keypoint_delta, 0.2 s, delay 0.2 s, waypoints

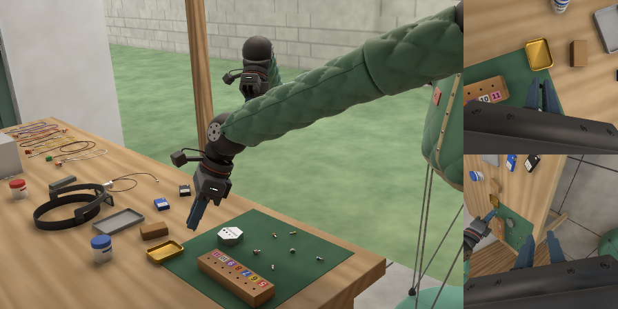R 19 401 1274, -19 82 -55, 22 58 78, 24. L -117 506 932, -43 90 -7, -16 0 99, 7. Camera 568, -2 36 93, 100 7 0

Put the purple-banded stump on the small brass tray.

R480511467504514514488506522 L441515477500500502496500510
